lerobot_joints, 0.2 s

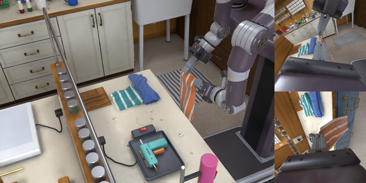R joints -42 2 83 90 46 -39 -96, 378 -34 970, 67 1 -74, -74 -1 -67, 3. L joints 17 64 29 92 -100 -76 139, 377 63 968, 10 -97 -22, -82 5 -57, 3. Torso joints 841. Base. Camera 948 925 1780, -25 -72 -64, -93 36 -4
{"right_j1.pos": -42.4, "right_j2.pos": 2.0, "right_j3.pos": 82.7, "right_j4.pos": 90.2, "right_j5.pos": 45.8, "right_j6.pos": -38.6, "right_j7.pos": -95.7, "right_grip.pos": 3, "left_j1.pos": 17.0, "left_j2.pos": 63.7, "left_j3.pos": 29.4, "left_j4.pos": 92.4, "left_j5.pos": -100.1, "left_j6.pos": -76.4, "left_j7.pos": 138.7, "left_grip.pos": 3, "t1.pos": 840.5, "forward.pos": 0.0, "left.pos": 0.0, "turn_left.pos": 0.0}

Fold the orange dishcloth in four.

{"right_j1.pos": -42.4, "right_j2.pos": 1.1, "right_j3.pos": 82.2, "right_j4.pos": 91.1, "right_j5.pos": 46.2, "right_j6.pos": -38.2, "right_j7.pos": -96.3, "right_grip.pos": 0, "left_j1.pos": 17.0, "left_j2.pos": 63.1, "left_j3.pos": 29.5, "left_j4.pos": 92.9, "left_j5.pos": -100.1, "left_j6.pos": -76.4, "left_j7.pos": 138.8, "left_grip.pos": 5, "t1.pos": 816.4, "forward.pos": 0.1, "left.pos": 0.0, "turn_left.pos": 0.0}
